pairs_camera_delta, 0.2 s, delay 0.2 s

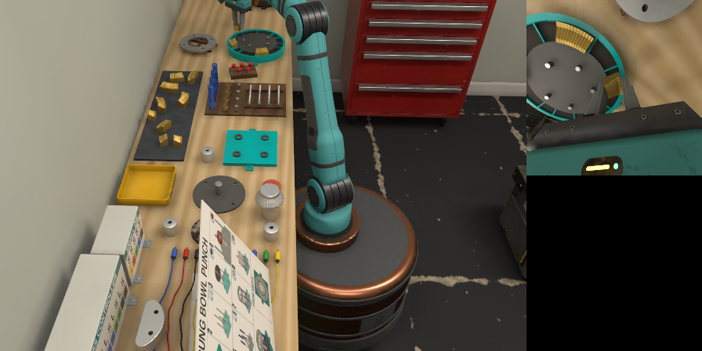R -104 -642 2179, -1 74 67, -75 -45 48, 26. Camera 1061, 1 -74 -67

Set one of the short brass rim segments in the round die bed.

position x=+0 y=+19 z=+17 rotation rx=-0.2 ry=+0.7 rz=-0.2 grip=-25
